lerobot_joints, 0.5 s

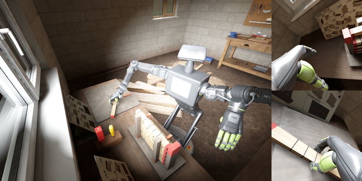R joints 95 79 -118 105 44 -60 87, 459 -480 38, 0 0 -100, 75 -66 0, 32, tips 15 22 125, 24 70 126, 6 70 126, -10 40 66, -21 39 60. L joints 7 110 23 117 96 -82 48, 386 382 361, 0 0 -100, -97 -26 0, 96, tips 15 12 123, 21 -106 124, 4 -106 125, -13 -107 122, -28 -104 102. Torso joints 408. Base. Camera 904 389 896, -52 -62 -59, -75 67 -3
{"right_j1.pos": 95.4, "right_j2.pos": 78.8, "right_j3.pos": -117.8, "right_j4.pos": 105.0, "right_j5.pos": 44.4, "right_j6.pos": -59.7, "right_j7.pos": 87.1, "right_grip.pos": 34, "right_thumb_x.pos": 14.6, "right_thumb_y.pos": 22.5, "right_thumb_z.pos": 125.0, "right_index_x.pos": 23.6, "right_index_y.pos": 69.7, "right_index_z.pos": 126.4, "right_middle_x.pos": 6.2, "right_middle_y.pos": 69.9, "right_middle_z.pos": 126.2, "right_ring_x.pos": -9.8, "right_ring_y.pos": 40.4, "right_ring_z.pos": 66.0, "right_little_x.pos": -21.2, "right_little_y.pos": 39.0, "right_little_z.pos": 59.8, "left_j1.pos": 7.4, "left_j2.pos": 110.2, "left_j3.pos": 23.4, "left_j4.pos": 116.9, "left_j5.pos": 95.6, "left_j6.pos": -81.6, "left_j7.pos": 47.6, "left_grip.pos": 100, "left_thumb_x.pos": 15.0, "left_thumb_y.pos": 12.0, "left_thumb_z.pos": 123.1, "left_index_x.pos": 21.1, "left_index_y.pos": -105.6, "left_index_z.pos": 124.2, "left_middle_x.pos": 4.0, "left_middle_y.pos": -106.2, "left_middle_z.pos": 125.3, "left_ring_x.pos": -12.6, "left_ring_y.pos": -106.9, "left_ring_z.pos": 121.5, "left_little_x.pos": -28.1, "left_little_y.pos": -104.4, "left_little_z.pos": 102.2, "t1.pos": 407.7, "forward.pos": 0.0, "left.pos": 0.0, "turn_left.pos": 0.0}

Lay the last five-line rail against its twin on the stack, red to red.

{"right_j1.pos": 95.2, "right_j2.pos": 78.8, "right_j3.pos": -117.8, "right_j4.pos": 105.0, "right_j5.pos": 44.3, "right_j6.pos": -59.7, "right_j7.pos": 87.3, "right_grip.pos": 15, "right_thumb_x.pos": 19.1, "right_thumb_y.pos": 64.1, "right_thumb_z.pos": 107.1, "right_index_x.pos": 20.8, "right_index_y.pos": 47.2, "right_index_z.pos": 118.2, "right_middle_x.pos": 5.4, "right_middle_y.pos": 49.4, "right_middle_z.pos": 116.9, "right_ring_x.pos": -9.7, "right_ring_y.pos": 40.4, "right_ring_z.pos": 60.6, "right_little_x.pos": -20.3, "right_little_y.pos": 40.1, "right_little_z.pos": 54.4, "left_j1.pos": 7.4, "left_j2.pos": 110.2, "left_j3.pos": 23.5, "left_j4.pos": 116.9, "left_j5.pos": 95.7, "left_j6.pos": -81.6, "left_j7.pos": 47.6, "left_grip.pos": 100, "left_thumb_x.pos": 15.0, "left_thumb_y.pos": 12.0, "left_thumb_z.pos": 123.1, "left_index_x.pos": 21.1, "left_index_y.pos": -105.6, "left_index_z.pos": 124.2, "left_middle_x.pos": 4.0, "left_middle_y.pos": -106.2, "left_middle_z.pos": 125.3, "left_ring_x.pos": -12.6, "left_ring_y.pos": -106.9, "left_ring_z.pos": 121.5, "left_little_x.pos": -28.2, "left_little_y.pos": -104.3, "left_little_z.pos": 102.2, "t1.pos": 407.7, "forward.pos": 0.0, "left.pos": 0.0, "turn_left.pos": 0.0}
